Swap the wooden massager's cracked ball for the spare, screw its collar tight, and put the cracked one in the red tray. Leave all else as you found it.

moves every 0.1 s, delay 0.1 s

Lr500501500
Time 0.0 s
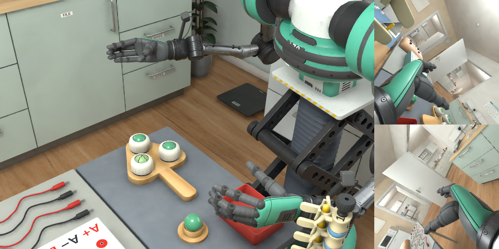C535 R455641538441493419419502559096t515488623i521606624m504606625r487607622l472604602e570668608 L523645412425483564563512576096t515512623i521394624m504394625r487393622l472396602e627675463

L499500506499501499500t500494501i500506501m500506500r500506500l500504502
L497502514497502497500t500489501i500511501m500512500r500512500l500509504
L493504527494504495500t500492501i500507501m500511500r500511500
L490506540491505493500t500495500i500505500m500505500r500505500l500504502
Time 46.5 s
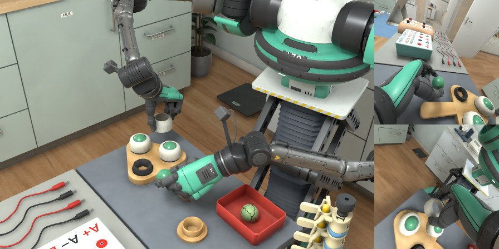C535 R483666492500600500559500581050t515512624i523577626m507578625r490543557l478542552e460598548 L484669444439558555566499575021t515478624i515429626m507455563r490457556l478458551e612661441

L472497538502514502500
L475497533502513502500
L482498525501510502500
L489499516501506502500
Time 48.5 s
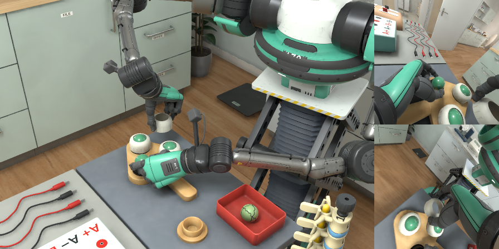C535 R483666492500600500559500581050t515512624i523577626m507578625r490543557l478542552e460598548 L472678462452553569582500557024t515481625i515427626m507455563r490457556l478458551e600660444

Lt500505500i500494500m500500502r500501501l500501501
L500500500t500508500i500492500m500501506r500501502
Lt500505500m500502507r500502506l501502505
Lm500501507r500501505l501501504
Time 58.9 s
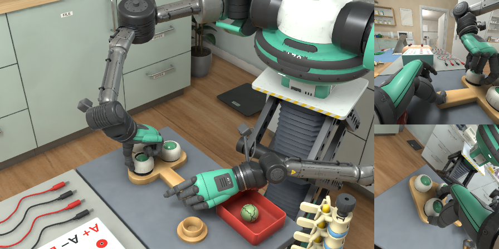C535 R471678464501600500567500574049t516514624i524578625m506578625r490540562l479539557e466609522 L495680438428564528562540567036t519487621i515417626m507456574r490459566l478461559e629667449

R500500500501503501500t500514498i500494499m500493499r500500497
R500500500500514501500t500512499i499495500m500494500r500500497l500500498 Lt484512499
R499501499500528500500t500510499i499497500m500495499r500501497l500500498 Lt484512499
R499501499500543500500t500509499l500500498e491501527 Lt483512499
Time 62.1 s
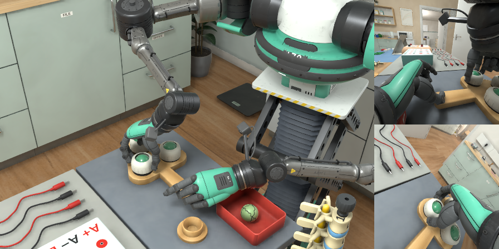C535 R471678465500600500407500537057t518508624i524581625m507580625r490543556l478542551e463610531 L495679439428563529562540567035t516487621i515417626m507456574r490459566l478461559e629667449

R499501499500452499500t498496500i500507500r500498506l500499503
R500500499500444500500t498499500r500498506l500498505
R500500499500442500500i500502500r500499502
R500501499500442500500r500500502l500500502
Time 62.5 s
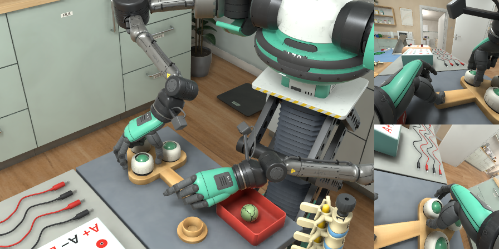C535 R471679464500600500406500466068t516505624i524588625m507588625r490540562l478540556e460608548 L495679439428563529562540567035t516487621i515417626m507456574r490459566l478461559e629667449

R499500498500443500500t499500500r500500502l501500502e502493550
R499500499500445500500
R500500499500448500500r500500502l500500502 Lt479510497
R500502499500452499500r500500502l500500502
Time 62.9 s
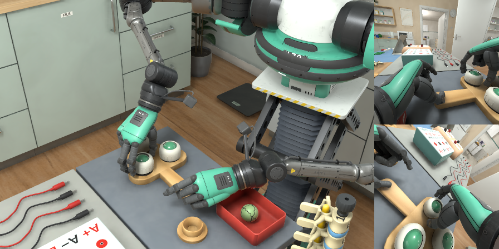C535 R471679465500600501457501410068t515505624i524588625m507588625r490540564l479540558e461606565 L495679439428563528562540567035t516487621i515417626m507456574r490459566l478461559e629667449

R499501498499458499500
R499500498499461499500
R499500499500463499500
R499500499500463500500r500500501
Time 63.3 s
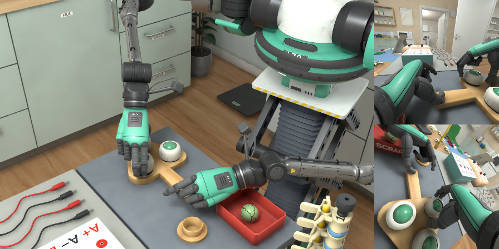C535 R471679465500600501512501401068t515505624i524588625m507588625r490540565l478540560e461605567 L495679439428563528562540567035t516486621i515417626m507456574r490459566l478461559e629667449

R499500498500462500500
R500500498500459500500
R500501499500452499500
R501501499500446499500
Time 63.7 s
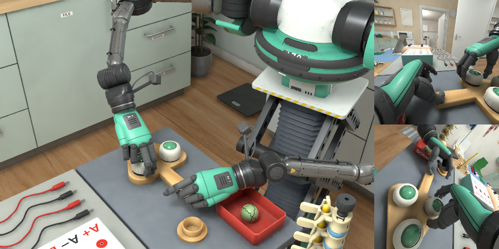C535 R471679465499600501564501424068t515505624i524588625m507588625r490540566l479540560e460607560 L495679439428563528562540567035t515486621i515417626m507456574r490459566l478461559e629667449

R501501498500442499500
R501500498500442500500
R500501499501442500500 Lt480511498
R499501500501442500500t500505500i500496500m500496500e509502448
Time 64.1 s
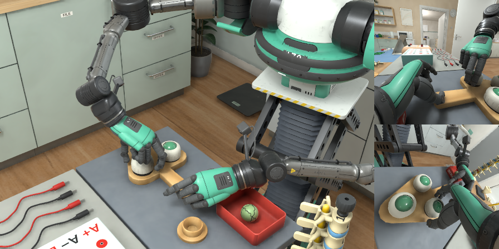C535 R471678464500600499600500494068t515505624i524588625m507588625r490540566l479540560e461611541 L495679439428563528562540567035t515486621i515417626m507456574r490459566l478461559e629667449

R499501500501442500500t500510500i500494500m500490500
R499500499501445501500t500505500m500495500
R499501499501454501500t500504500i500495500m500495500e511497468
R499500499501467501500t500501500i500499500m500499500 Lt481511497
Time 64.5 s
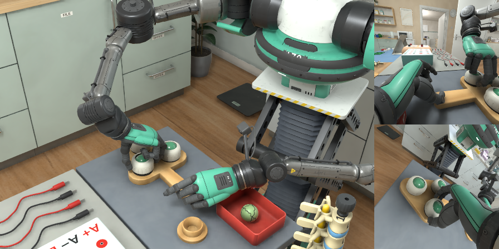C535 R471678465501600499578500563055t515511624i524582625m507581625r490540566l479540560e465611524 L495679439428563529562540567035t516487621i515417626m507456574r490459566l478461559e629667449

R499500499501482502500t500509499i500496500m499495499r500500499l500500499
Rt500520497i499492499m499491498r500500497l500500497
Rt501528495i499488499m500488497l501500497 Lt481511498
Rt500520497i499494499m500492498r500500497
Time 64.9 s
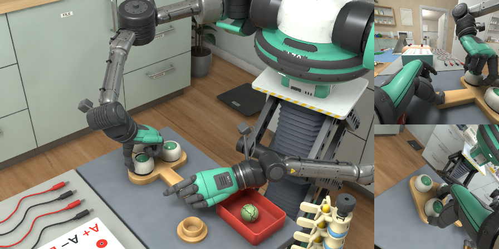C535 R471678465500600500567500574049t517514624i524578625m506578625r490540564l479540557e466610521 L495679439428563529562540567035t516487620i515417626m507456574r490459566l478461559e629667449

Rt499516498i499496500m500494499r500500497l501501498
R500501500500504500500t498512499i500498500m500496499l500500498 Lt482511498
R500501500500515500500t498510499i500498500r500500497l500500498 L501510497
R500501499500529501500t498509499i500498500m500496499l500500498 L501509497
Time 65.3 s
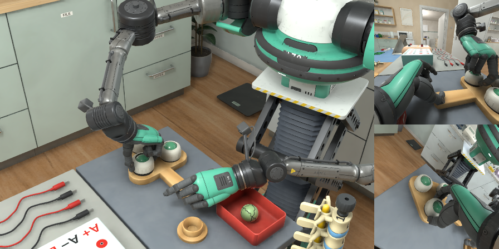C535 R471678465501600500572500569050t516513624i524578625m506579625r491540561l479540555e466611523 L495679439428563528562540567035t516487620i515417626m507456574r490459566l478461559e629667449

R499501499500543501500m500496499r499500497l500501498e490501527
R499501499500552500500t500508500i499499500l500501498
R499501499500557500500r500501498l500501498 Lt483511498
R499501498500558500500t501508499i499498499e491497552
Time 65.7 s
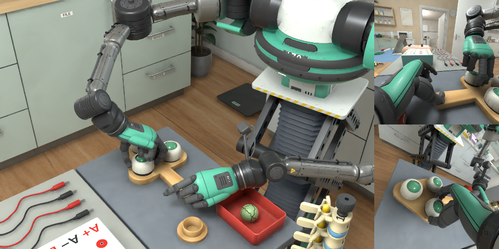C535 R471678465500600500600500508051t515514625i524579625m506580625r490541558l478541552e462612537 L495679439428564528562540567036t515487620i515417626m507456574r490459566l478461559e628667449

R499501498500558500500t501512498i500493499m500491499r500501499l500501499
R498501498499558500500r500501499 Lt484511498
R498502499499558500500t501512499e500491549
R497501499499555501500i499494500r499501499
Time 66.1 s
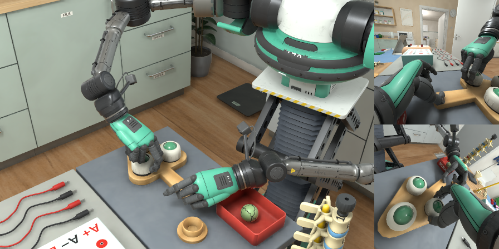C535 R471679464500600500574500433050t516515624i524579625m507579625r490542556l478542551e460609557 L495679439428563528562540567036t515487620i515417626m507456574r490459566l478461559e629667449

R497501499500548501500t500510499m499492499r499501499
R497501499500542501500t500509499m499493499 Lt485511499
R497502500500539501500t499508499i499494499 Lt485511499
R497502500500539501500i499495499r500501500
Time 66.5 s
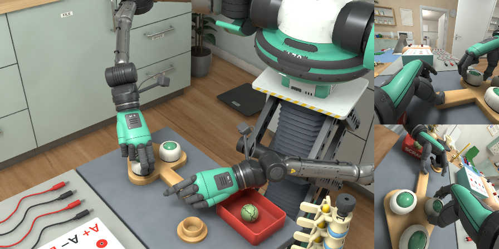C535 R472679464501600500521500402050t517514624i524579625m506580625r490543556l478542551e461606567 L495679439428563528562540567036t516487621i515417626m507456574r490459566l478461559e629667449

R497502500500538501500t499508499 Lt485511499
R497502500500539501500
R496501500500543501500m500492499 Lt486511499
R496501499500547501500t499509499i499494500
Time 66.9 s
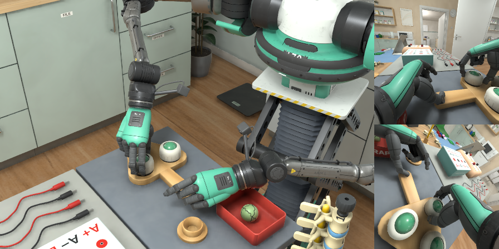C535 R472679464501600500466500406050t517514624i524579625m507579625r490543556l478542551e462607567 L495679439428564528562540567035t516487621i515417626m507456574r490459566l478461559e629667449

R496501499500552501500
R497501500501556501500t498510499e495506458 Lt486512499
R497501500501558501500i499496500m499494499
R497501500501558500500
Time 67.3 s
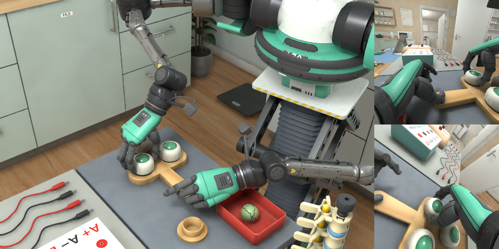C535 R471679464500600500411500455050t518513625i524578626m507578625r490543556l478542551e460610552 L495679438428564528562540567036t516487621i515417626m507456574r490459566l478461559e629667449

R498501501500558500500t497510499i499498500m500496499e506511447 Lt487512499
R498501501501557500500t498509499m500497499
R499501501501550500500t499504500i500499500m500499500
R499501501501539500500t501500500i500501500m499500500e508502471
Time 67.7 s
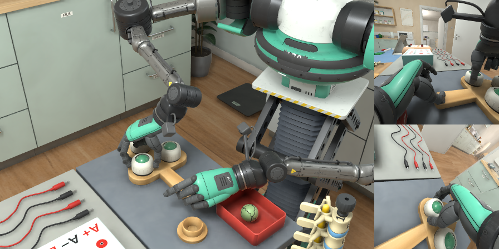C535 R471679464500600499405500530051t516511624i523578626m507578625r490543556l478542551e463616534 L495679438428564528562540567036t517487621i515417626m507456574r490459566l478461559e629667449

R499501501501523500500t502499500i500502500m500501500
Rt502499500i500502500m500502500
R499501500500492500500t501499500i500503500m500503500
R499501499500477500500t501497500i500505500m500506500e495491512
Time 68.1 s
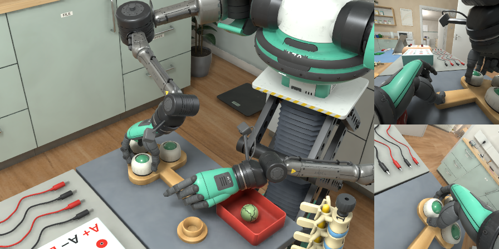C535 R471679465500600500411500545056t517509624i524580626m506580625r490543556l478542551e464615530 L495679438428564528562540567036t517487621i515417626m507456574r490459566l478461559e629667449

R499501499500462500500t499493500i500508500m500509500r500500503l500500503
R499500499500450500500t498494500r500498506l501498505 Lt487512499
R499500499500444500500t498499500r500496505l501497506
R500500499501442500500m500501500r500498505
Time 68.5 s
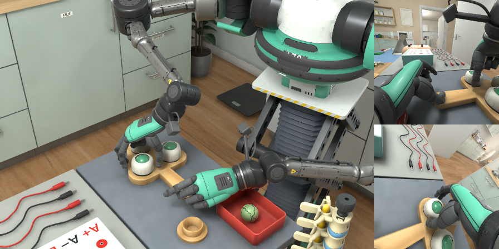C535 R470679464500600500401500484070t516503625i524588626m506588625r490541561l479540556e460610544 L495679438428564528562540567036t517487621i515417626m507456574r490459566l478461559e629667449

R500500499500442500500t499502500r500499504l500500502
R500500499500443500500r500501503l500500502
R500500499500446500500r500500502
R500500499500449499500r500500501e504491531 Lt488512499
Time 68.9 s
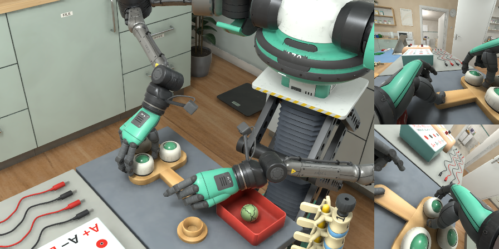C535 R471679464499600501442501418068t515505625i524588626m506588625r490540565l478539559e461608563 L495679438428564528562540567036t517487621i515417626m507456574r490459566l478461559e629667449

R499500500500452499500
R499500499499457499500
R499500499499460499500
R499500499500462499500
